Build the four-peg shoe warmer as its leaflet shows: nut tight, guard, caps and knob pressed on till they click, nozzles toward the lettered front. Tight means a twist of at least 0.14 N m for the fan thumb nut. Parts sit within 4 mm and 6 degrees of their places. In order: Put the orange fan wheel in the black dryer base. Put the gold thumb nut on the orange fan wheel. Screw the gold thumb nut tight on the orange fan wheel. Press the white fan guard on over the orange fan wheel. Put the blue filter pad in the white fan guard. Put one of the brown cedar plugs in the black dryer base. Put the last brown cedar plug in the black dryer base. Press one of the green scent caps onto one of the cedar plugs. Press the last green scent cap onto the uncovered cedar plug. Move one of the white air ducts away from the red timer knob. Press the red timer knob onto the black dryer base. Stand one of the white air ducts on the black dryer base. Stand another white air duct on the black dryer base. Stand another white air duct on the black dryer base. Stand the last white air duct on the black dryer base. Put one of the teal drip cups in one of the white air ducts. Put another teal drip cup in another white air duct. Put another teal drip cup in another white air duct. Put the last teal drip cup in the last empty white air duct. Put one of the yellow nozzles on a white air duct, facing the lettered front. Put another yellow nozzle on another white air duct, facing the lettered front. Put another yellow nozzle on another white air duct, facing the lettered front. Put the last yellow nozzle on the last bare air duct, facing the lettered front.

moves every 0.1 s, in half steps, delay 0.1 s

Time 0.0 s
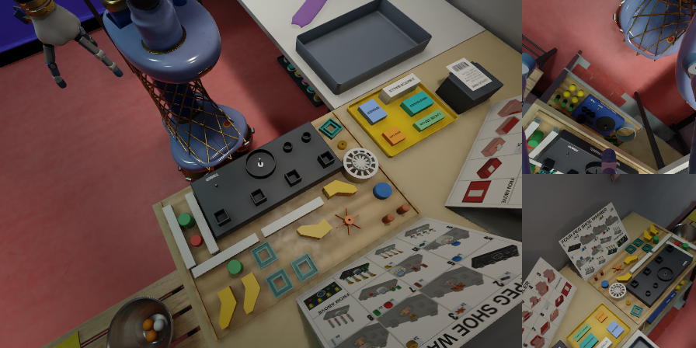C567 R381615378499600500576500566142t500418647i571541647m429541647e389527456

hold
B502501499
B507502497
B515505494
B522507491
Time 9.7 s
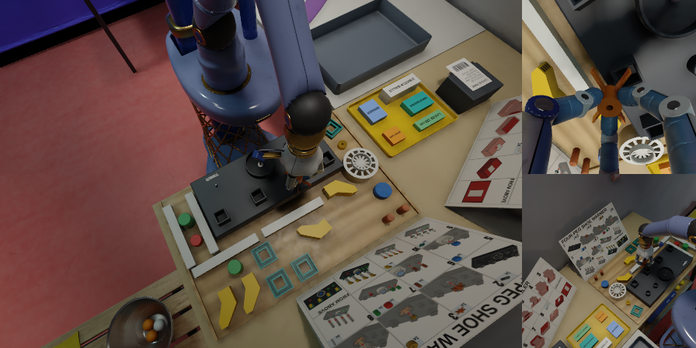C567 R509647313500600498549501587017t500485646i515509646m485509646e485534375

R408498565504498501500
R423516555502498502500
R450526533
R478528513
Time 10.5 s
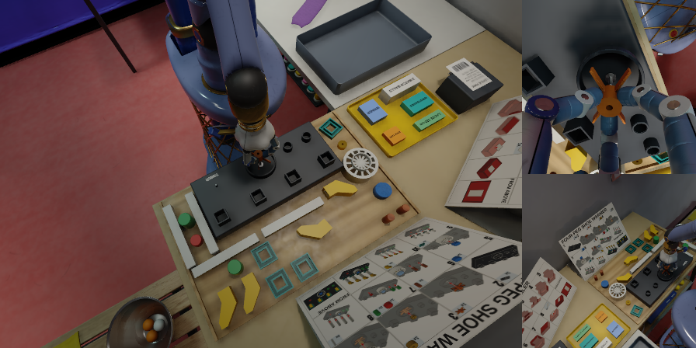C567 R486650329500600500548500588017t500485646i515509646m485509646e472529385

hold
R502504502498502500500
R503508504494504503500
R503510504494502503500
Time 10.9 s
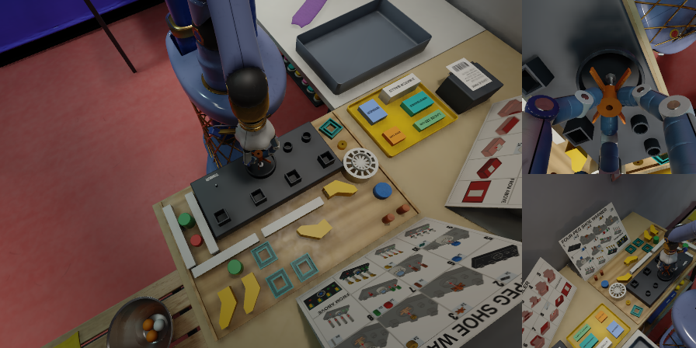C567 R487650329500600499549501587017t500485646i515509646m485509646e472529385

R502510502i483487489m517487489
R500512500498500500500
R500512500
R500510500
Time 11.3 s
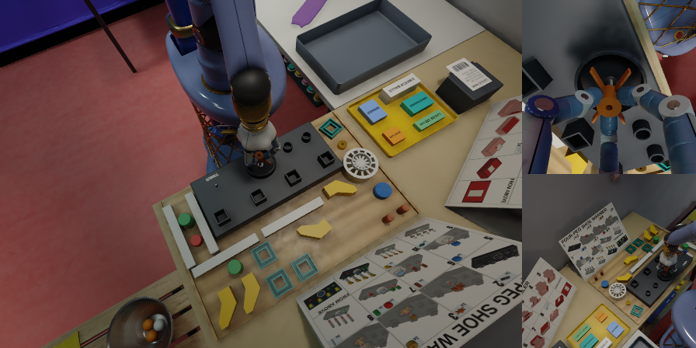C567 R487653329499600496549504587017t500484646i515508646m485508646e473529385

R500510500
R500510500
R500510500
R500512500500502500500
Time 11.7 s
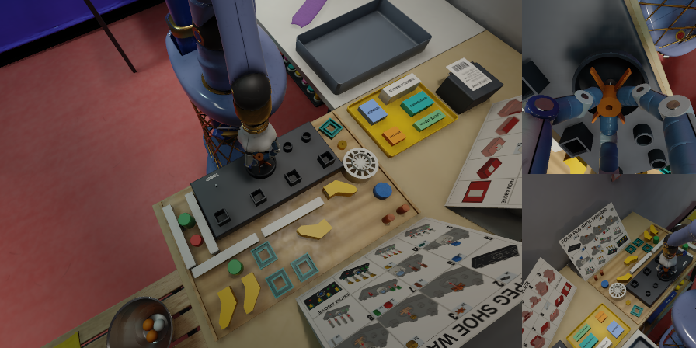C567 R487655329499600496549504587017t500484646i515508646m485508646e475529383

R500512500
R500510500
R500510500
R500510500
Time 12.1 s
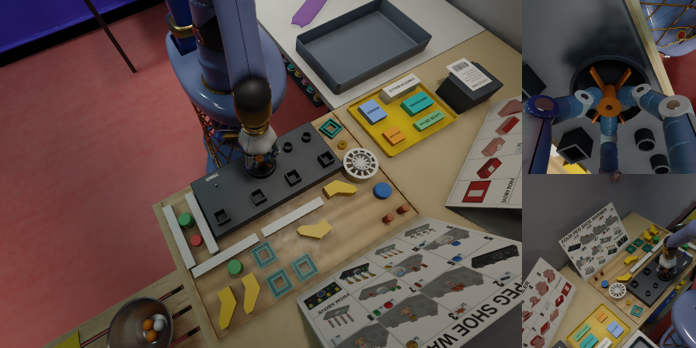C567 R487658329498600496550504586017t500484646i515508646m485508646e476530381

R500512500
R500512500e513504494
R500510500
R500510500i484487490m517487489
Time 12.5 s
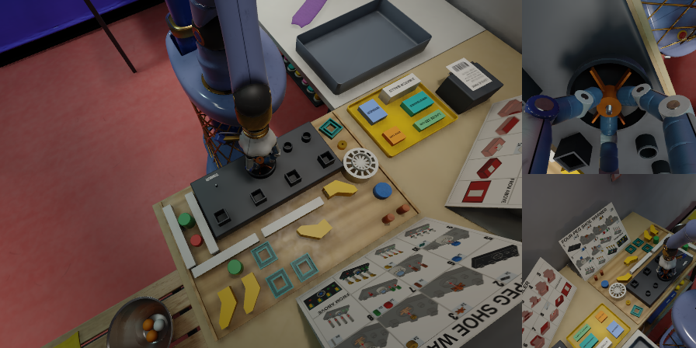C567 R487660329498600496550504587017t500484646i515508646m485508646e478531379

R498510500
R500512500
R500500500
hold
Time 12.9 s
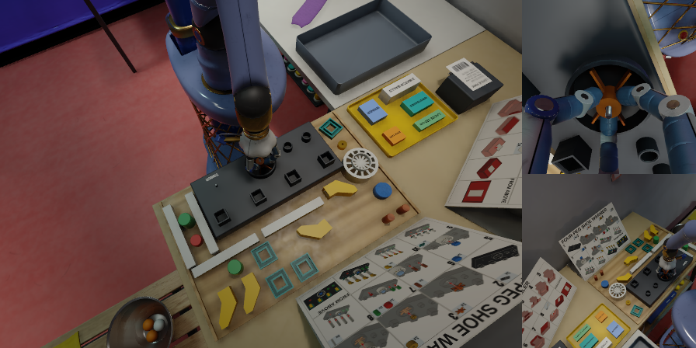C567 R487661329498600496550504586017t500484646i515508645m485508645e479532378

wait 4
Rt500509495i491493495m509493495
R500500500t500501500i499499500m501499500
Rt500499500i501500500m499500500
Rt500499500i501501500m499501500
Rt500498500i502501500m499501500
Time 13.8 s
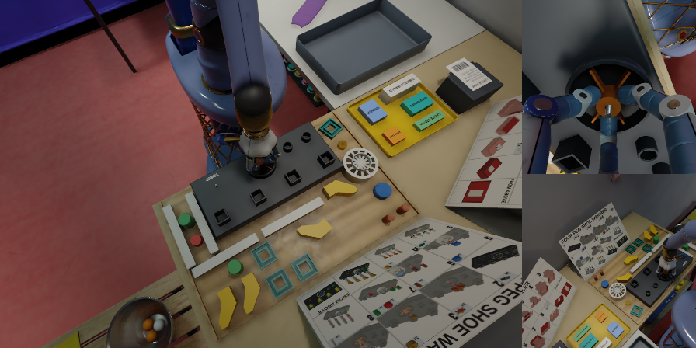C567 R487661329498600496550504587022t500482647i517509646m483509646e479531379

Rt500498500i502501500m498501500
Rt500493500i506503500m494504500
Ri505503500
hold
hold
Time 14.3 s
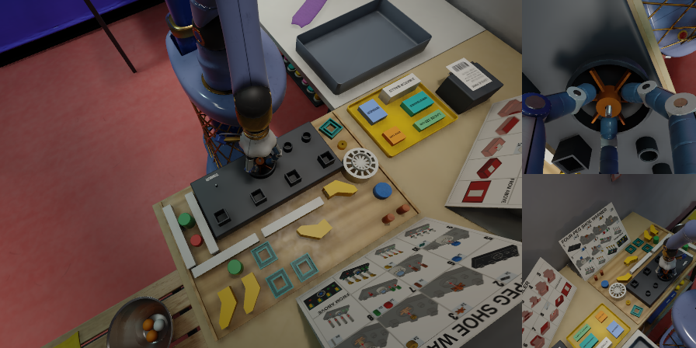C567 R487661329498600496550504586034t500475647i522512646m478513646e479532378

hold
hold
R500492500
R502482502
R517470508
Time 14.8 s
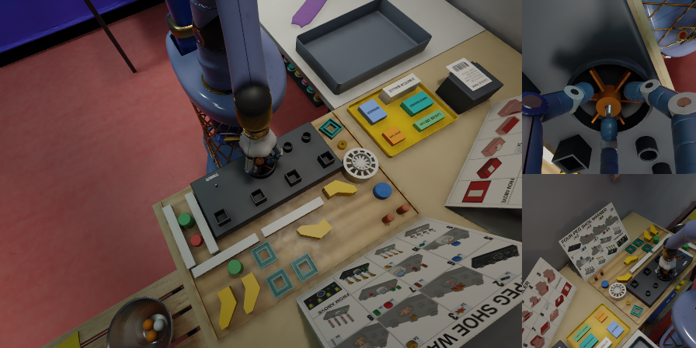C567 R487661329498600496550504586036t500474647i523512646m477513646e478531379

R545462516
R570464525t500501499i500501500
R592474534t500505499i495498499m504497499
R604488538502500500500t500501500i499500500m500500501
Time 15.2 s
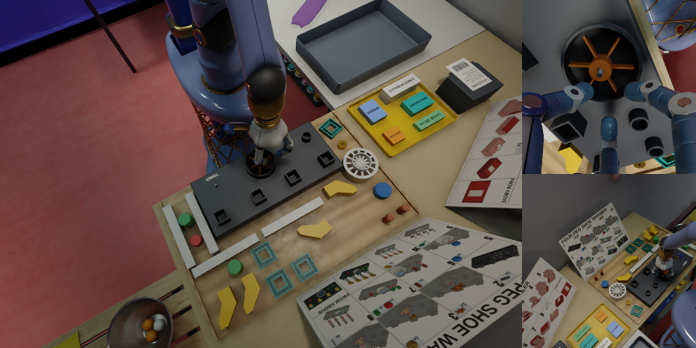C567 R496653332498600496550505586036t500475647i523512646m477513646e477529386

R608498539504502501500t500501500i499499500m501499500
R608506539t500498501i501501501m500500501
R610512539504504499500
R610520535504508497500t500499500e568524497
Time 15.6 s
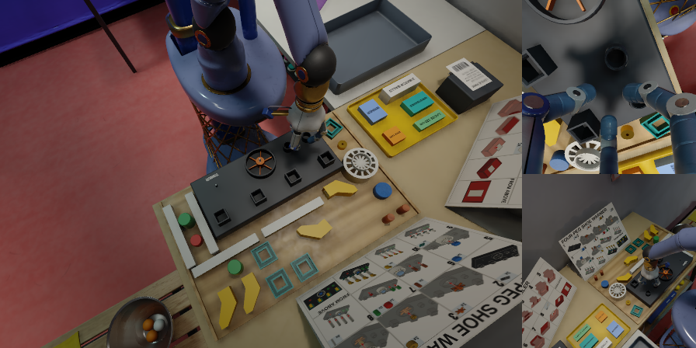C567 R519652341497600497551504586032t500477646i521512646m479512646e484531387

R609528529503512495500e574530496
R600538524503512494500
R583546515501508496500
R557546506501504496500
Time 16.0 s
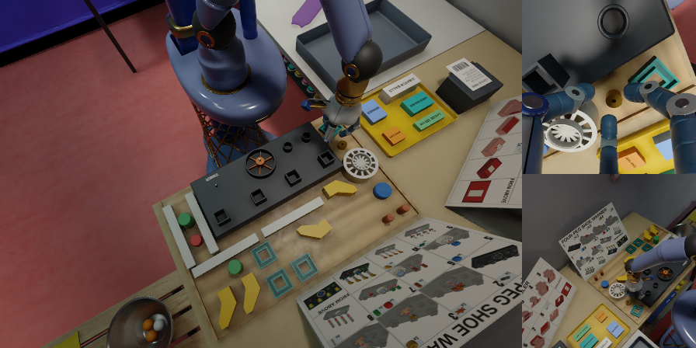C567 R542658348498600499557502582033t500476646i521513647m479512647e500537386

R529538502
R508526499
R502514498
hold
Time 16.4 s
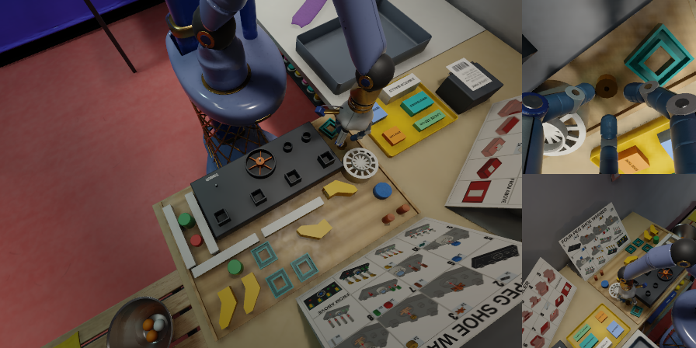C567 R550667349499600500559501581033t500476646i521513647m479512647e508543383

R498500500500500500500
R498498500
hold
R500502498
R502510498
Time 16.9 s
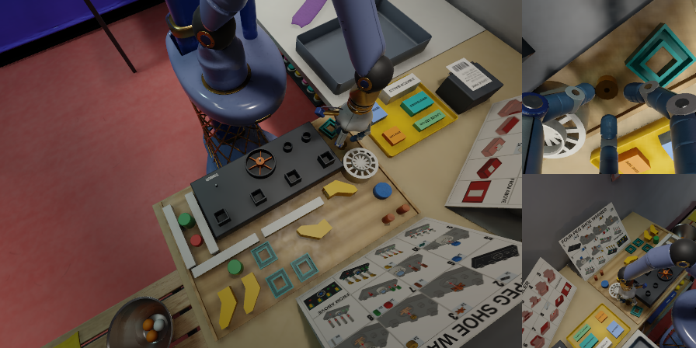C567 R550667349499600500559501581033t500476646i521513647m479512647e508542383

R502518498
R502526498
R500530498
R500524500
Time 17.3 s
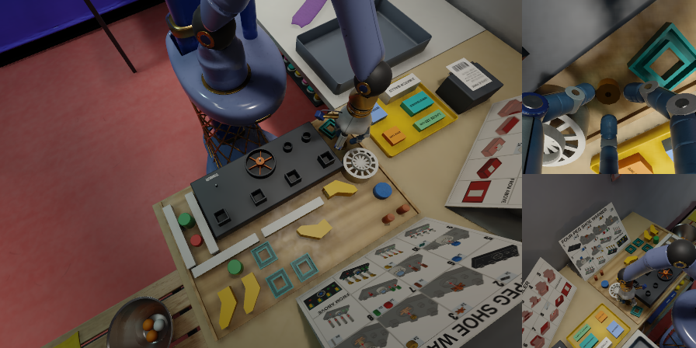C567 R550671348499600500559501581033t500476646i521513647m479512647e510544382

R500514500
hold
hold
Rt500502500i498498500m503499500
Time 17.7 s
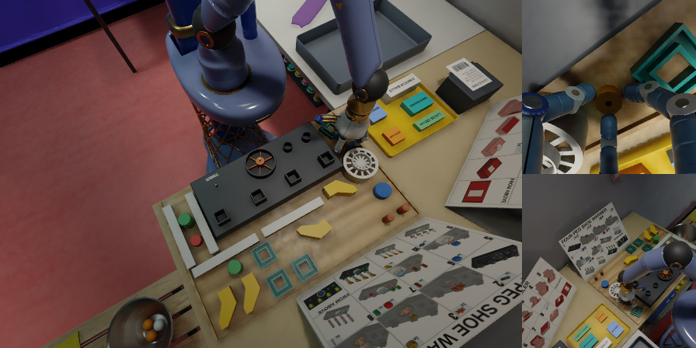C567 R550674348499600500559501581033t500476646i521513647m479512647e512546381

Rt500504500i496497500m505497500
Rt500504500i496497500m505497500
Rt500504500i495497500m505497500
Rt500499500i495497500m501499499
Rt500502499i496498498m505497497
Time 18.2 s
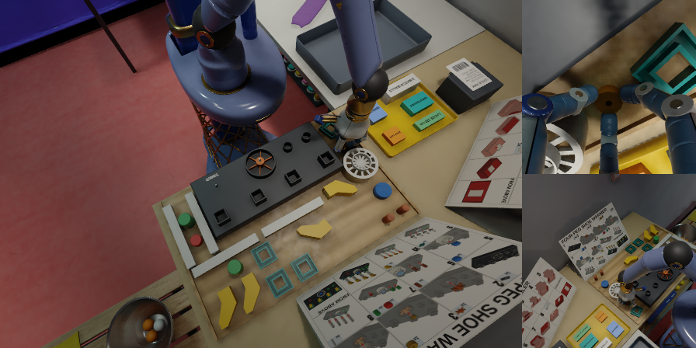C567 R550674348499600500559501581025t500479647i518510647m482510648e512546381

Rt500506497i493496495m509495495
Rt500507497i493496496
hold
hold
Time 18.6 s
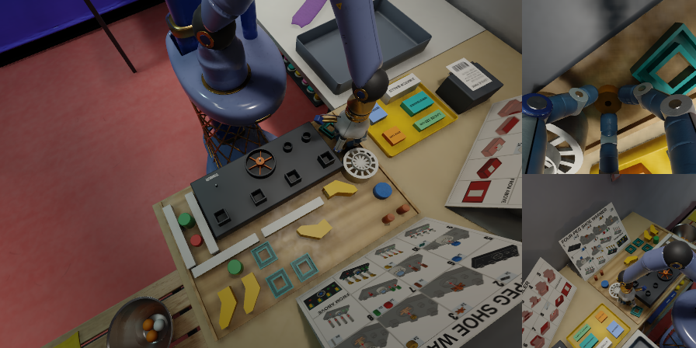C567 R550674348499600500559501581023t500479646i517509646m483510646e512546381

R498486500500498500500m508495497
R496470501500496500500
R477446497500488500500
R453430494500478498500
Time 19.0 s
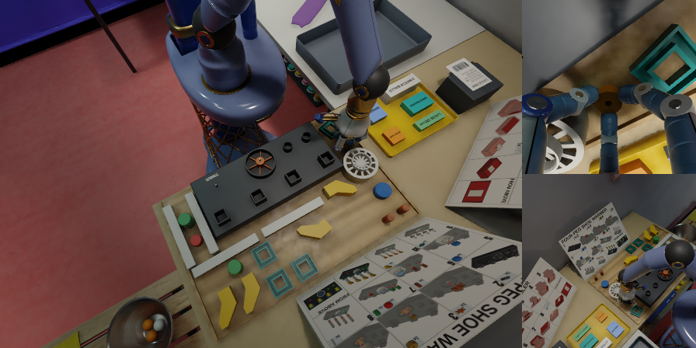C567 R550671348499600500557501582023t500480646i517509646m484510647e510545381

R424426488503462495500t500506498i492496496m508494496
R402432481505446493500t500507498i490496496m509494496
R391440473500444498500t500508497i489495495m510493495
R387450469492450503500
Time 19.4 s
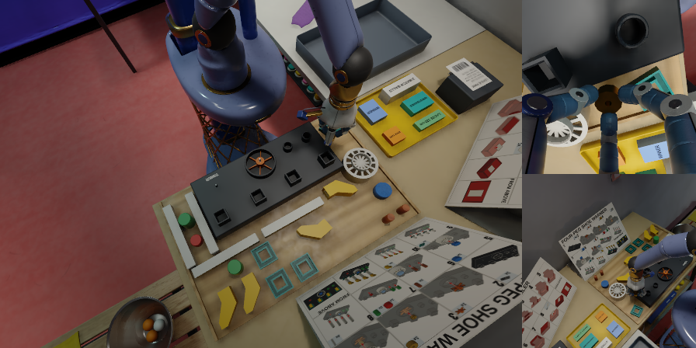C567 R535656346503600502533497594023t500480646i517509646m484509647e491534383

R386458465491460505500t500508496m511493494
R384464462495470507500
R383474460497484505500
R385486459498494502500
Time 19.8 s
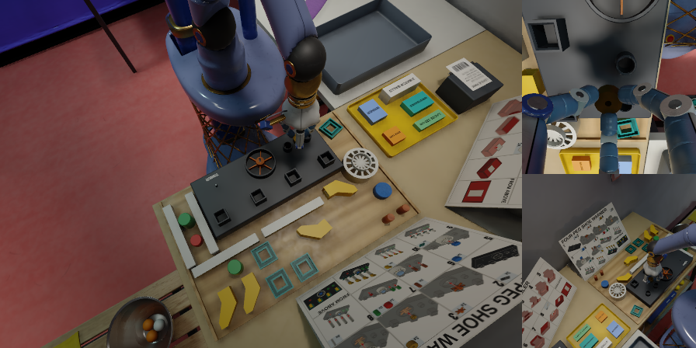C567 R511646338502600498503502600022t500480646i517509646m484509647e474528389

R400502463500498502500
R423516470
R453526482
R481528493
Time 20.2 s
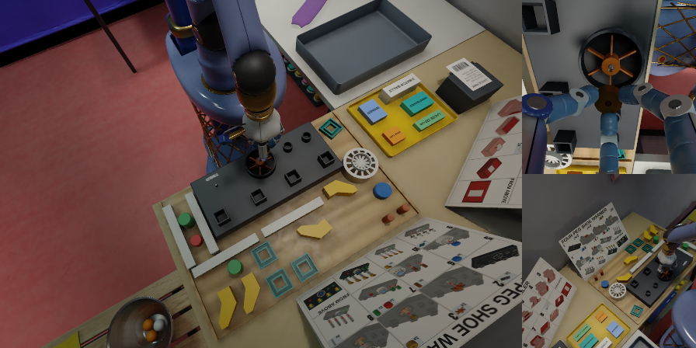C567 R489646330502600498500502600022t500480646i517509646m484509647e469527389

R495520497
Rt500507498i491496496m508494496
Rt500506498i493497497m507494497
hold
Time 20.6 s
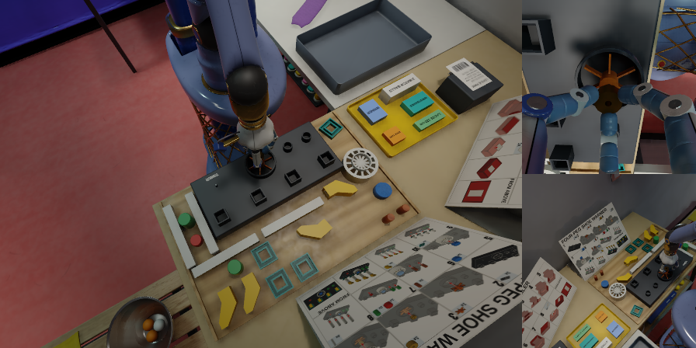C567 R487651329501600498500502600023t500480646i517509646m484509647e471528385

hold
R500504500498500500500i493496497m508495496
R500508502
R500510502
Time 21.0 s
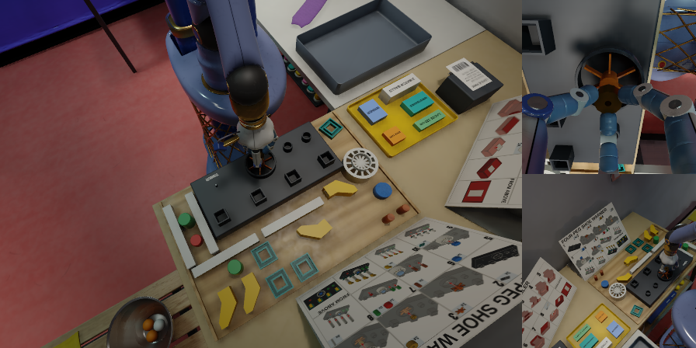C567 R487651330501600497500503600023t500480646i517509646m483509647e471528385

R500510500
R500510498
R500512500
R500510500
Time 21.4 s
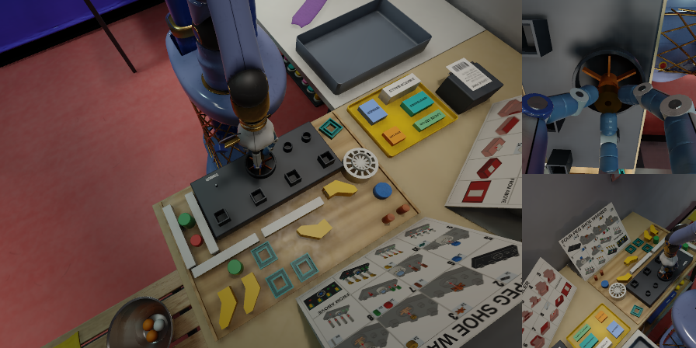C567 R487653330501600497500503600023t500480646i517509646m483509647e472529384

R500510500e512504496
R498510500
R498506500
R500498500t500507497i493496496m508494496
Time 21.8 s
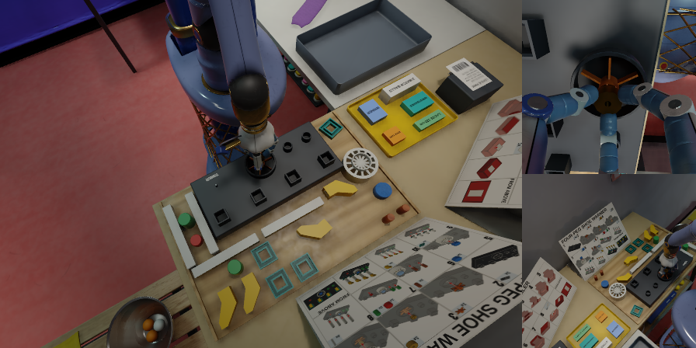C567 R487655330501600497500503600023t500480646i517509646m483509647e474529383

Rm509494496
Ri492495496
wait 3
R498500500500546498500i493496497
R498500500499592496500t500508497i492495497
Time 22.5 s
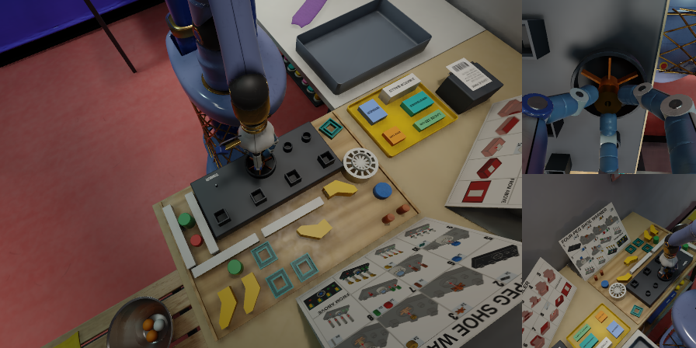C567 R487655330501600497500503600023t500480646i517509646m483509647e473529383

R500500500501608496500i491495496m510493495
R500502500501610496500t500509496i490494495m512492494
R500502500501610496500t500510495i489494494m513491493
R498500502501610496500t500511495i488493494
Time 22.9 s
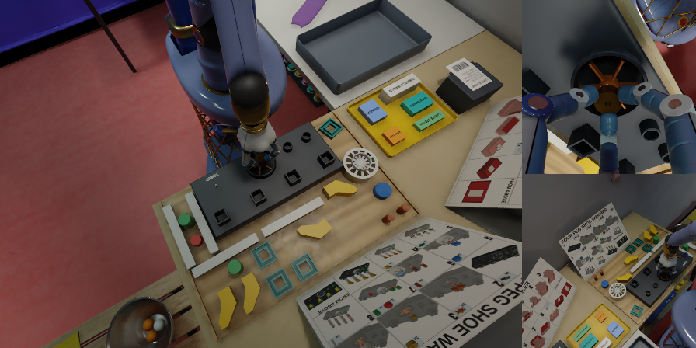C567 R487655330501600496576502565022t500480646i517508646m484509647e475529384

R498500502503610495500e517502504
R498502502503610495500t500510496
R500502502501610496500
R500502502501608496500
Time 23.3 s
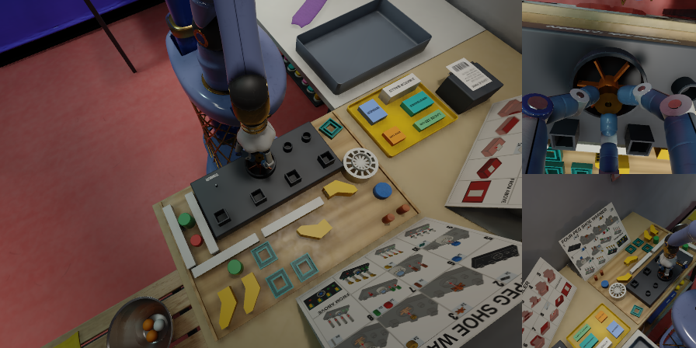C567 R487655329500600496600500498022t500481646i516509646m483509647e478530384

R500502502503610495500
R500502502503610495500e523504505
R501502504503610495500
R501502504501608496500i488493494m513490492
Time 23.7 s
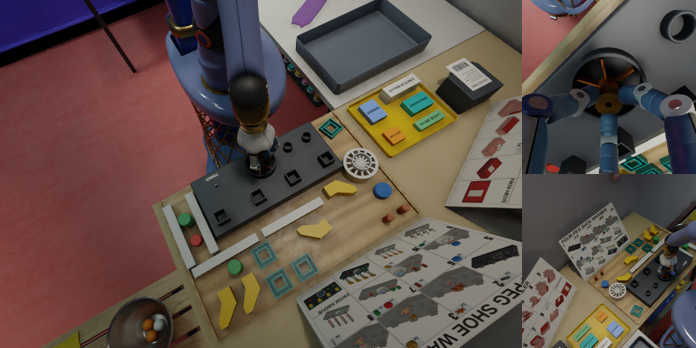C567 R487655329500600496566497425022t500481646i516509646m484510647e481530385

R501502504501610496500e527506506
R501502504503608495500
R503504504503610495500
R503504504503610495500e538512509
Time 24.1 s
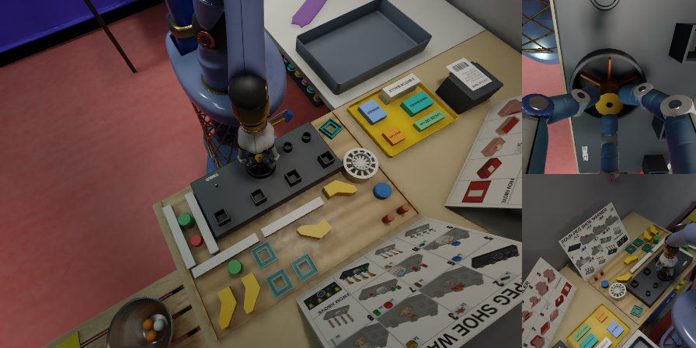C567 R487655329500600496490496401022t500482645i517510646m484510646e487531386

R503502504503610495500
R503504504503610495500
R503504504501608496500i486492493m512488493e552522511
R503504504502608498500
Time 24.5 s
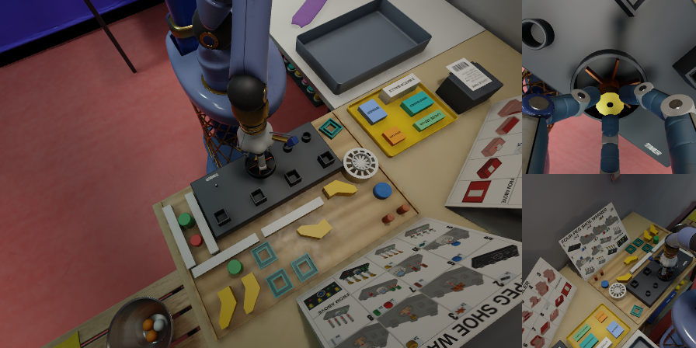C567 R487655329501600497419499441022t500482645i517509646m485511646e495534388

R503504504504610497500
R503504504503608495500
R505504503503608495500i485494493m510488494
R505504503503608495500
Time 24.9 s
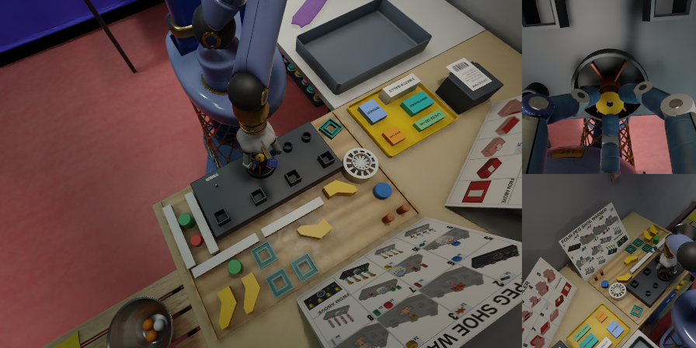C567 R486655329501600496402501519022t500481646i518509646m485510646e507540391

R503504504503610495500e559546506
R503504504503610495500
R504506501504610497500
R502506502503610495500i484496494m510491495
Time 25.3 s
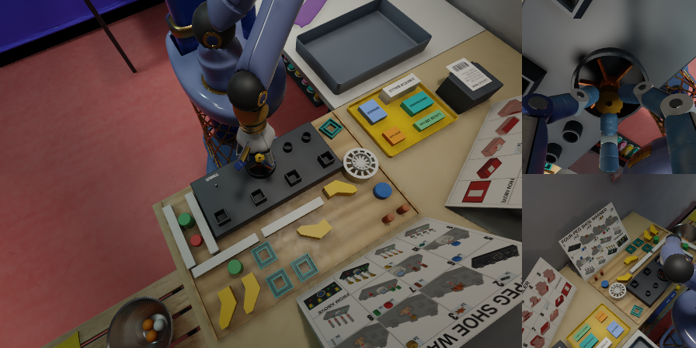C567 R486655329501600496456504590022t500480646i518508646m485509646e521551393

R503504504503610495500
R503504504503602495500
R504506501504564497500
hold
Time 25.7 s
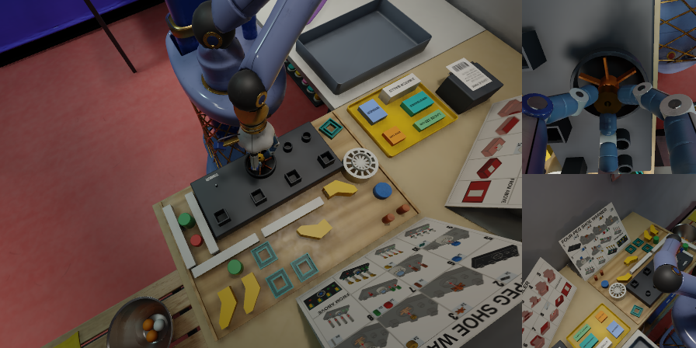C567 R486655329501600495525504597022t500480646i516508646m484508646e527558394

hold
Ri487495494
R500500500500500500500
hold
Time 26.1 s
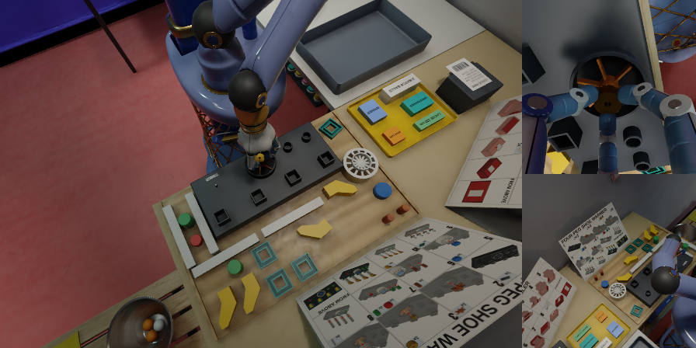C567 R486655329500600496535504594022t500480646i516508646m484508646e528559394

hold
hold
R500500500500500500500
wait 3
Ri488495495m512493494
R502502500t500505498i494498498m506496498
R502506502t500499500i499500500m500499500
R503506504502498498500i501500500m499500500
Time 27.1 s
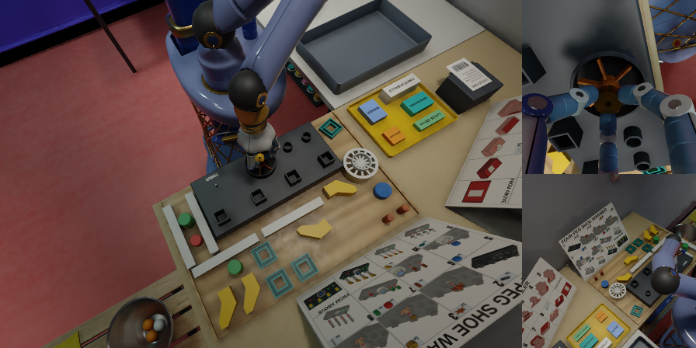C567 R486655329500600495535504594023t500479646i517509646m483508647e528559394

Rt500499500i501501500m498501500
R502502500500500500500t500499500i502501500m498502500
Rt500498500i502502500m497502500
hold
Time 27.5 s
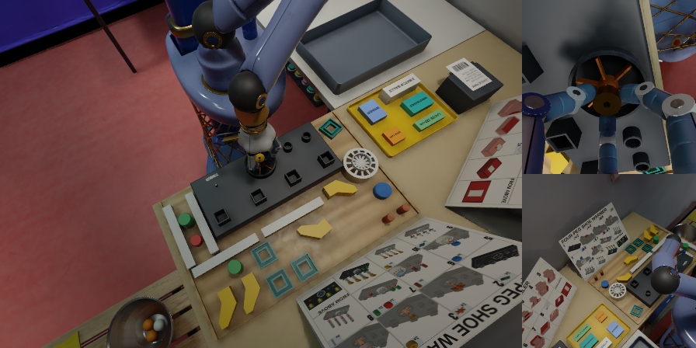C567 R487656330501600496535504594028t500476647i519510646m481509647e528559394

Rt500499499
Ri501500500m498502500
Rt500501500i502501500
R498500500500472500500t500500501m499502500
R500500500498426502500
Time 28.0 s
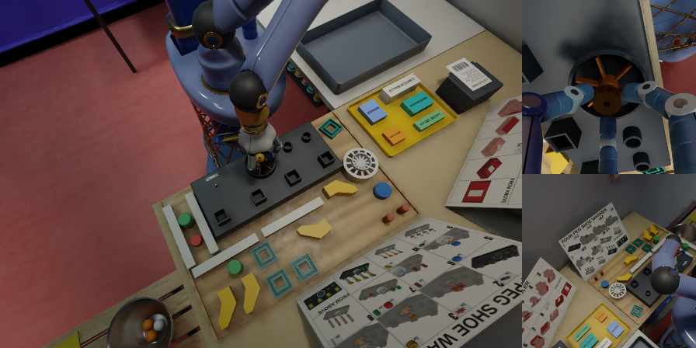C567 R487656330501600496532504595033t500475646i521512646m478511647e528559394

R500498500496398503500
R500498500497390505500
R498500500497392505500
R500500500496392503500
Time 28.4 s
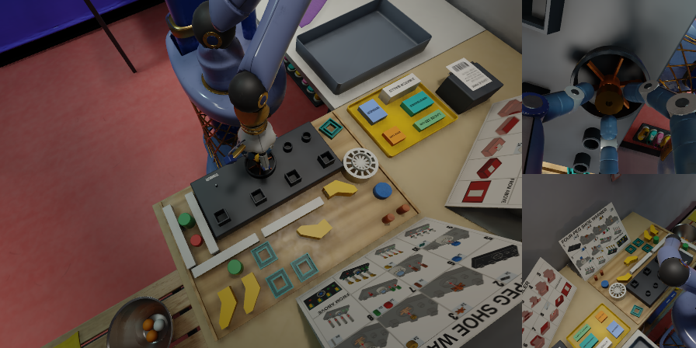C567 R487656330501600496459504591034t500475647i521512646m478512647e521551393

R500498500496392503500
R498498500497390505500
R500500500497390505500
R500500500499390504500e452472491
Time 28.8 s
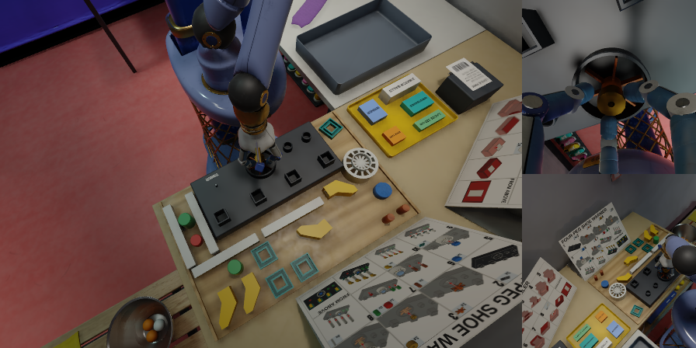C567 R487656330501600496405502531034t500475647i522512646m478512647e509542391

R500498500499390504500
R500498500496390503500
R498498500496392503500
R498500500499392504500
